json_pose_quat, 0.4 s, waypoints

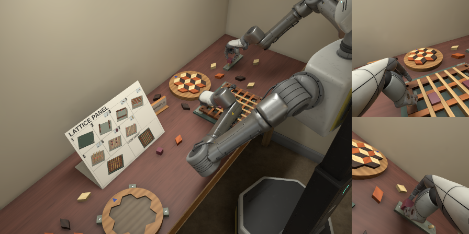R 738 -174 887, 6 1 -100, 96 28 6, 9, tips 16 32 133, 17 68 135, 7 48 70, -11 45 61. L 525 175 873, 17 -35 -92, -95 -30 -6, 25, tips 14 -22 134, 17 -80 136, 7 -47 80, -11 -43 71. Base. Camera -310 999 1966, 57 -41 -71, -60 -80 -2
{"right": {"position": [0.738, -0.174, 0.887], "rotation": [0.019, 0.599, 0.800, 0.022], "gripper": 0.009, "thumb": [0.016, 0.032, 0.133], "index": [0.017, 0.068, 0.135], "middle": [0.007, 0.048, 0.070], "ring": [-0.011, 0.045, 0.061]}, "left": {"position": [0.525, 0.175, 0.873], "rotation": [0.092, 0.786, -0.584, 0.177], "gripper": 0.025, "thumb": [0.014, -0.022, 0.134], "index": [0.017, -0.080, 0.136], "middle": [0.007, -0.047, 0.080], "ring": [-0.011, -0.043, 0.071]}, "base": [0.000, 0.000, 0.000]}

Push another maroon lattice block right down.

{"right": {"position": [0.654, -0.126, 0.885], "rotation": [0.017, 0.593, 0.805, 0.019], "gripper": 0.000, "thumb": [0.021, 0.074, 0.112], "index": [0.026, 0.025, 0.111], "middle": [0.007, 0.048, 0.069], "ring": [-0.011, 0.046, 0.060]}, "left": {"position": [0.510, 0.270, 0.874], "rotation": [0.058, 0.810, -0.568, 0.134], "gripper": 0.024, "index": [0.017, -0.080, 0.135], "middle": [0.007, -0.047, 0.079], "ring": [-0.011, -0.044, 0.071]}, "base": [0.000, -0.001, 0.000]}
